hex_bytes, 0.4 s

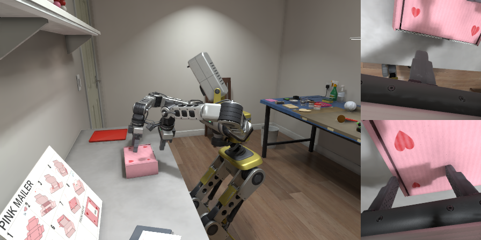R -257 506 1186, -20 98 -5, 27 1 -96, 84. L -101 469 1082, -23 94 26, -24 -31 92, 0. Base. Camera 1390, -1 29 96, 100 2 0

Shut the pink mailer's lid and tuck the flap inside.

7B77D96427F684A9834AB8524F36FB952874ACADD1800800800
